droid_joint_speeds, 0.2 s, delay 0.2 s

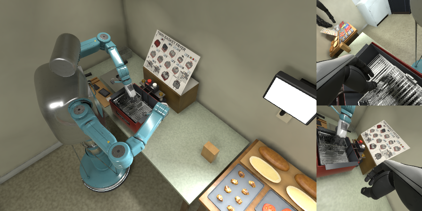R joints 101 78 -92 109 106 -59 -22, 441 -319 1132, 0 0 -100, 64 77 0, 18, tips 16 30 125, 22 63 125, 4 63 125. L joints 90 26 -105 114 72 -49 17, 356 3 989, -5 14 -99, -24 96 15, 14, tips 15 -32 124, 21 -61 126, 4 -61 125. Torso joints 397. Base. Camera 107 -951 2139, 27 56 -78, 89 -45 -1

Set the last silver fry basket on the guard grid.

[0.00, 0.00, 0.00, -0.01, 0.01, -0.01, -0.01, 0.81, 0.000, 0.000, 0.000, 0.000, 0.000, 0.000, 0.000, 0.000, 0.000, 0.02, 0.33, 0.12, 0.33, -0.42, -0.38, 1.11, 0.68, 0.000, 0.000, 0.000, 0.000, 0.000, 0.000, 0.000, 0.000, 0.000, -0.001, 0.000, 0.000, 0.00]
